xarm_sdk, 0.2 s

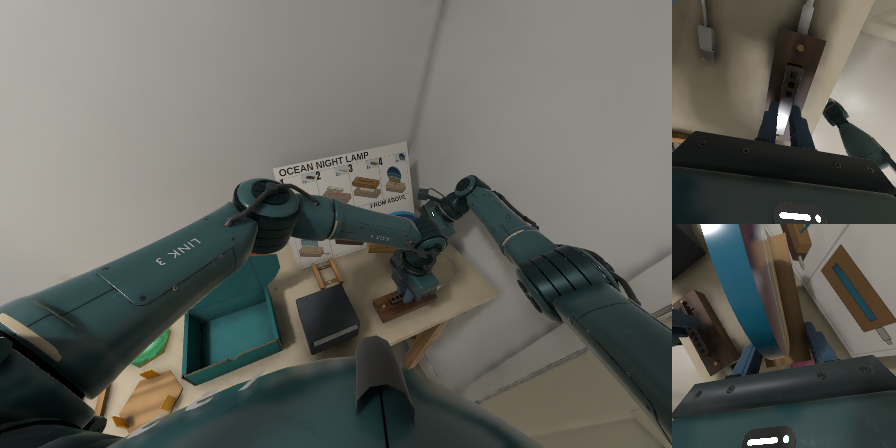R 607 -142 76, -8 52 -85, 99 16 0, 56. L 443 -117 53, 0 -1 -100, -87 -50 1, 17. Base. Head 8 44. Camera 111 11 598, 71 10 -70, 14 -99 0
right.set_servo_cartesian([606.9, -141.6, 76.0, 179.8, -31.9, 99.4])
right.set_gripper_position(429)
left.set_servo_cartesian([442.6, -117.1, 53.4, 179.6, -0.5, -60.0])
left.set_gripper_position(131)
base.move(0.0, 0.0, 0.0)
head.move(8.0, 44.0)

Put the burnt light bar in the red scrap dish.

right.set_servo_cartesian([606.4, -141.4, 77.4, 179.7, -32.2, 99.4])
right.set_gripper_position(309)
left.set_servo_cartesian([448.9, -95.2, 78.6, 179.6, -0.4, -60.1])
left.set_gripper_position(0)
base.move(0.0, -0.1, 0.0)
head.move(7.9, 44.0)
